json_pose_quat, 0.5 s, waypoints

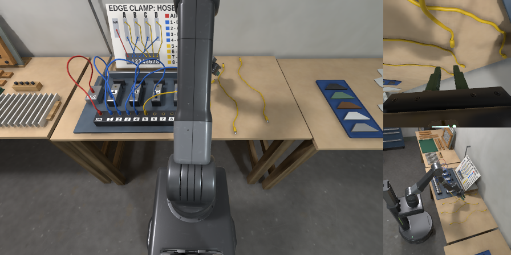R 681 -124 914, 47 -45 -75, 69 72 0, 26. Base. Head 0 55. Camera -95 0 1514, 57 0 -82, 0 -100 0
{"arm": {"position": [0.681, -0.124, 0.914], "rotation": [0.325, 0.347, 0.870, -0.132], "gripper": 0.026}, "base": [0.000, 0.000, 0.000], "head": [-0.001, 0.960]}

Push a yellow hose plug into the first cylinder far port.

{"arm": {"position": [0.702, -0.121, 0.871], "rotation": [0.333, 0.336, 0.872, -0.127]}}
